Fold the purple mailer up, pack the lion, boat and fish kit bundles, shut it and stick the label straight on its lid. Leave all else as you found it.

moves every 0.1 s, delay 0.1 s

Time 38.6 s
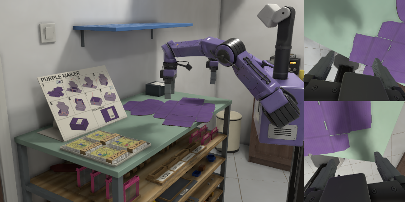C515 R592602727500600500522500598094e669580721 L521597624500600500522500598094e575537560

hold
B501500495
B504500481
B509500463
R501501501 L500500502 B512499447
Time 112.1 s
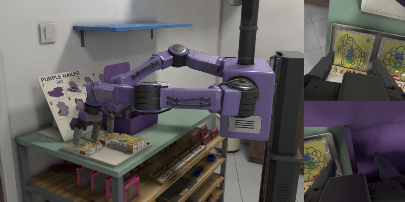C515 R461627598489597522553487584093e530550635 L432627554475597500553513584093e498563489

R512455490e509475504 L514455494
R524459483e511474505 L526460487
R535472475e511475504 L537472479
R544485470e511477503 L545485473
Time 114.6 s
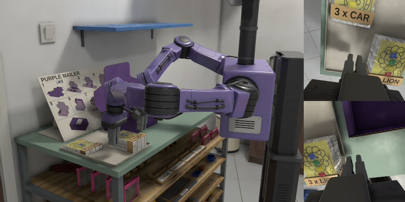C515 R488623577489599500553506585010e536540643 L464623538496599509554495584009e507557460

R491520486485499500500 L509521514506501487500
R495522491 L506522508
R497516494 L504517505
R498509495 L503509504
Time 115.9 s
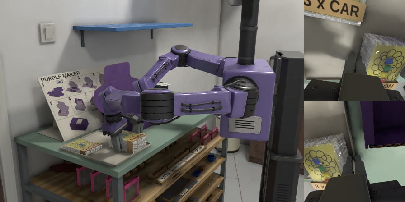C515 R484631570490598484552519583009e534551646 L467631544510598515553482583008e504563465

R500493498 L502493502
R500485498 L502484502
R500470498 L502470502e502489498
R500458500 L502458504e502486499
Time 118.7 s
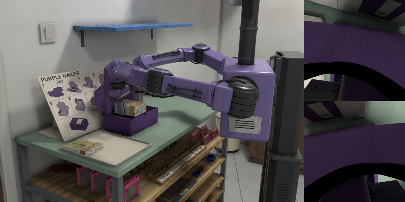C515 R482616634490598484552519583009e564552677 L466616608510598515553482583008e506560529

R495543500 L498543504
R496529499 L500529504
R498513499 L501514503
hold
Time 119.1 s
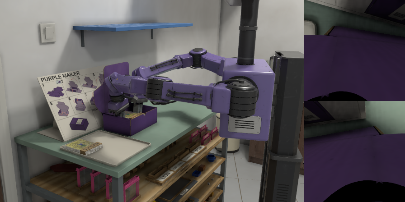C515 R481630635490598484552519583009e561558677 L464631608510598515553482583008e507567532

R499501497
hold
hold
R499500498
R500499499499500500491 L502500501501501499492
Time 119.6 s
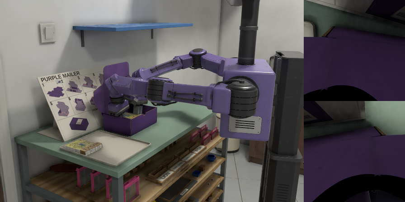C515 R481632635490598484552519583009e561559677 L464632608509598515553482583008e508568532

R501499501 L500500499
R502496503500500500500 L498496496
R502489503 L497489496
R504474501 L500474497
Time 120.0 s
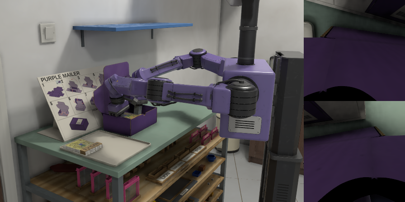C515 R481631635490598484552519583000e562559677 L464632608510598516553481583000e507568532

R506453499 L504453496e494477488
R510440496501498501510 L507440488501500502510e487468471
R514439492501494503506 L509440475502502504506e482465453
R512450490503487507500 L505451458505505507509e480467431
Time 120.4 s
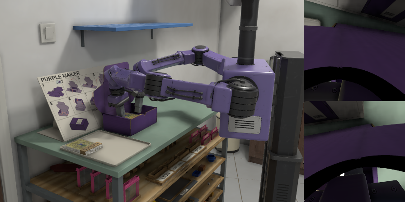C515 R483619635489598484552519583010e565553678 L465619607510598516553481583000e505561527

R505463489505479511507 L497464443508509511500e482476415
R497473490506473515513 L489474433510512515515e489486404
R494478490507471516500 L486478429510513517500e498495404
R493479490507470517506 L485479428511514518511e507502407
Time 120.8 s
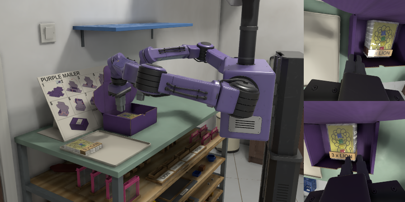C515 R485604632481597485531520593015e570550680 L465605590499597523562482576010e499552500

R494478490507470517500 L486479429511514518500e516509410
R493478490507470517507 L486479429511514518507e524514415
R493478490507470517500 L486479429511514518500e531518421
R493479489507470517506 L486479429511514518506
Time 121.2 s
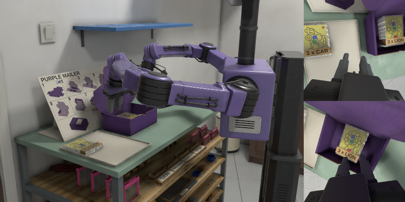C515 R483597629467593484493515599028e573551681 L460597566483591538577488563028e503554469

R493478489507469517500 L486479428511513518500
R495482491505475514500 L489483441509511515500
R497489494503485509500 L493490463
R499495498501494504500 L497496486
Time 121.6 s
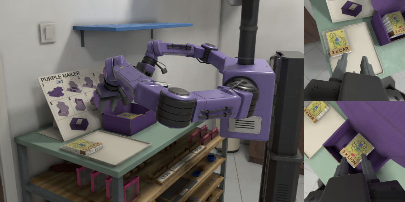C515 R481589625456587477457502590034e575552682 L456590543472581552587498550034e517560445

hold
hold
hold
L500500498
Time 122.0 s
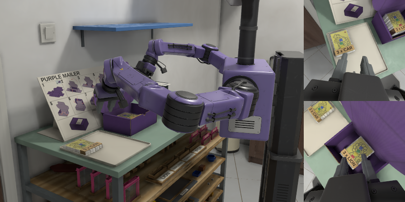C515 R480588624454586476452500588034e575553683 L455589539471579554588500547034e520560443

hold
hold
hold
R501500500 L500500501
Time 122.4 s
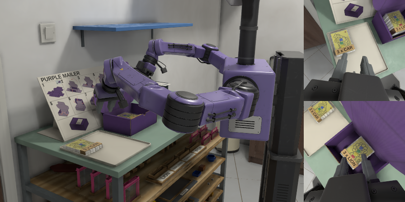C515 R480588624454586476452500588034e575553683 L455589539471579554588500547034e520560443

hold
hold
hold
B500500498
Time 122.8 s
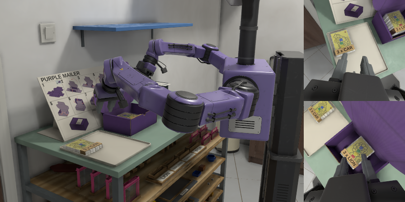C515 R481588624454586476452500588034e576553683 L455589539471579554588500547034e520560443

B500500489
B500500473
B500500455
R501500503 B500500442
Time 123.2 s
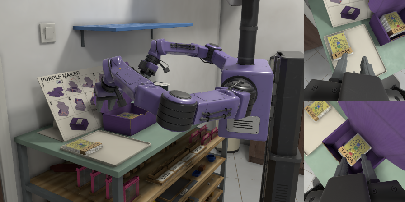C515 R484588630453586478457499590034e580553683 L454589546474579556590500543034e516560446

L501499503 B500500436
B500500439
B500500449
B500500465
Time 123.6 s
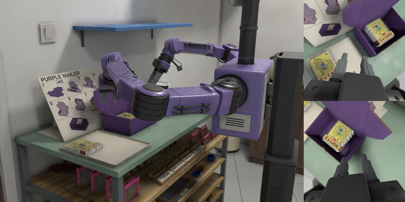C515 R501588650450586487473500596034e604553685 L456589573484579559597500526034e499560462

L499500498 B500500483
R499500498 L499501497
R498500498
hold
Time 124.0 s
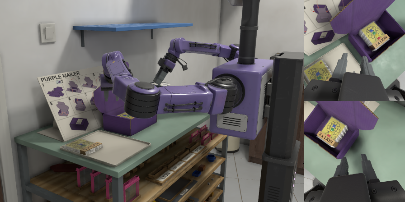C515 R505588654449586489478500598034e613553685 L457589579487579560598500522034e493560469

hold
hold
R489503514500488500500 L484502504500512500500
R478506528499476499500 L467505508500524499500
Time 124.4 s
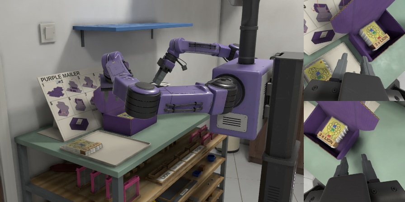C515 R505588654450586489477500597034e612553685 L457589579487579560598500521034e494560469

R469508540499466499500 L453507511500532499500
R466510543498464499500 L450509514500535498500
R467510536499464500500e447511490 L456508516500535499500e478508568
R469509527499465500500e441510484 L464508518501535500500
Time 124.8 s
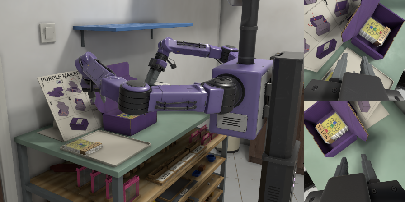C515 R495591667459586470443502582034e603555684 L442592583511580560599498485034e488561481

R469509513500468501500e441509479 L476509522501531500500
R469509501500473501500e443507475 L486510527501526500500
R471509485500483501500 L502510532500517501500
R475508473501492500483 L514508534500508501483
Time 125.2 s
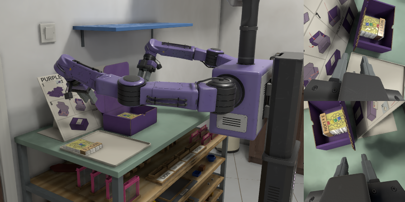C515 R484594671472585456417502556034e583558678 L434595590532579553587498451034e483563509

R484504475 L515504526
R492501484
R498500495500500501500 L503500504
R499501500500500501483 L500500501500500500483
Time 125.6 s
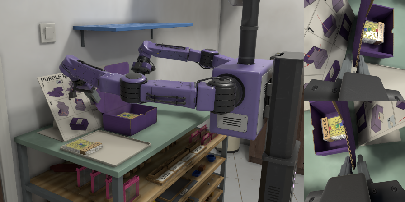C515 R479596664474586456415502553017e575558673 L438596598534579552585498447017e485563518

hold
hold
hold
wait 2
R503500499500508500500 L502500498500492500500
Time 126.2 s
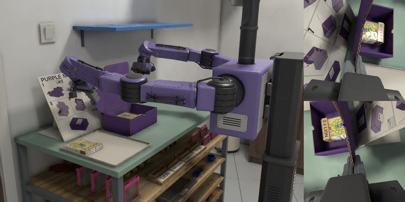C515 R478596664474586455415501553006e575558673 L438596598534579551585498447006e485563519

R506500496500516499500 L506500497500483500500
R509500492500526500500e534496519 L511500495500473500500
R511500489500533500500e538494519 L516500494500467500500e501500435
R511500486500538500500e537490516 L518500496500463500500e506497440
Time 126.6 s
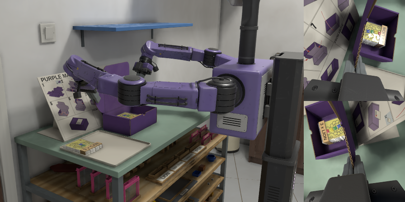C515 R480596663468586460424502565006e581557676 L439596598525579556592498461006e483563507

R510499484500540500500e530485510 L520500498500461501500e507492451
R508499482501540499500e521481504 L521500501499460501500e508486464
R506499481501540499500e511478499 L521500503499460500500e507482477
R504499481500540499500e501476495 L520500505500460500500e505479491
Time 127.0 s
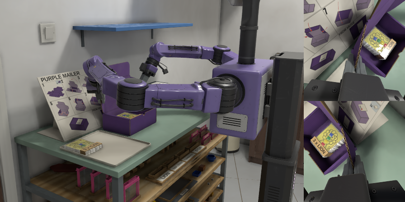C515 R484596658454586479461501592006e592553681 L445596596496580561600500506006e485561489

R501499481500541500500e493474490 L519500507500460500500e502477503
R499499481500541500500e483472485 L518500510500460500500e500476515
R497499481501541500500e476470479 L517499512500460500500e499475527
R495499483501539500500e471470475 L514499513500461500500e499475536
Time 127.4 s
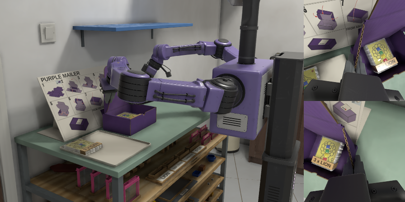C515 R485596652450587503509501600006e591545678 L451596598469580552585500552006e487553488

R493499484501536500500e469473471 L512499513500464500500e500475541
R493498487500531500500e471478472 L509499512500469501500e502479540
R494499490501524501500 L507500510500475502500
R499502492504515506500 L507503504503485506500
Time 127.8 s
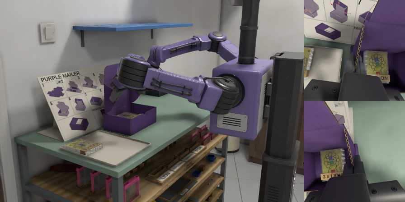C515 R483596647457587525550500587006e581535670 L456596602450580534556500583006e487545500

R506506493508506512500 L508507498507494512500
R512511493513500519500e510496504 L510513493512500520500e497509485
R515515492516497524500e509500506 L512517490515503525500e495517482
R515518492518496526500e503505505 L512520490516504527500e494523486
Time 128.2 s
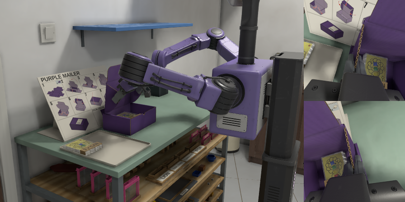C515 R484598644450579537560501580006e580532667 L458598603437571532545499589006e487544502

R513518493517495524500 L511519491514505525500e495525492
R508513494511496517500 L507514494509503518500
R504506496 L504508497
L501503499501500503500
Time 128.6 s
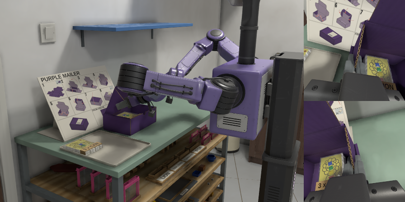C515 R489604642430554546556502583006e580534668 L462604599422543546550498587006e485551498

hold
hold
hold
R501500502501498499514
R505499502501497497517
